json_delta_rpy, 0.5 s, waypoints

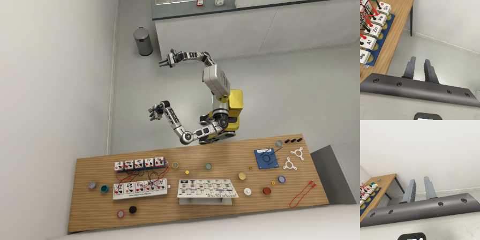R 562 -281 1197, 95 26 -18, 27 -96 0, 23. L 600 176 1087, 61 16 -78, 25 -97 0, 23. Base. Camera 250 812 2467, 8 -41 -91, -100 -7 -5

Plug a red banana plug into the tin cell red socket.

{"right": {"position": {"x": 0.4, "y": -0.1, "z": -0.3}}, "left": {"position": {"x": 0.3, "y": 0.0, "z": -0.2}}, "base": {"forward": -116.9, "left": 0.0, "turn_left": -0.1}}
